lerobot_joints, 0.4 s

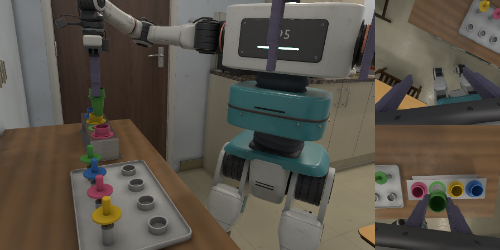R joints 94 103 -78 115 96 -105 56, 284 -503 191, 0 0 -100, -69 -73 0, 43. L joints 128 33 -93 106 126 -98 75, 356 112 327, 0 0 -100, 0 -100 0, 128. Torso joints 342. Base. Camera 848 163 367, -82 -48 -32, -52 85 5
{"right_j1.pos": 94.4, "right_j2.pos": 103.3, "right_j3.pos": -77.6, "right_j4.pos": 115.4, "right_j5.pos": 96.4, "right_j6.pos": -105.3, "right_j7.pos": 56.2, "right_grip.pos": 34, "left_j1.pos": 127.9, "left_j2.pos": 33.0, "left_j3.pos": -92.7, "left_j4.pos": 106.4, "left_j5.pos": 125.7, "left_j6.pos": -98.0, "left_j7.pos": 75.2, "left_grip.pos": 100, "t1.pos": 342.4, "forward.pos": 0.0, "left.pos": 0.0, "turn_left.pos": 0.0}

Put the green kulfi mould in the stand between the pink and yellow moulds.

{"right_j1.pos": 89.0, "right_j2.pos": 105.2, "right_j3.pos": -84.2, "right_j4.pos": 117.3, "right_j5.pos": 92.4, "right_j6.pos": -94.1, "right_j7.pos": 55.6, "right_grip.pos": 32, "left_j1.pos": 127.8, "left_j2.pos": 33.1, "left_j3.pos": -92.7, "left_j4.pos": 106.4, "left_j5.pos": 125.7, "left_j6.pos": -98.0, "left_j7.pos": 75.2, "left_grip.pos": 100, "t1.pos": 342.4, "forward.pos": -0.2, "left.pos": 0.0, "turn_left.pos": 0.0}
